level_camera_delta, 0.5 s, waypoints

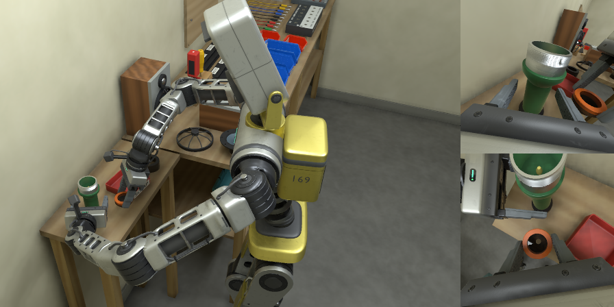R -284 1023 1053, -35 92 -15, -38 1 93, 55. L -383 1032 1043, -11 24 97, 99 0 11, 76. Base. Camera 1960, 3 62 78, 100 -4 0

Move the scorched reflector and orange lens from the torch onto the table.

R504542500500501500496 L500500500500500500500 B500500500
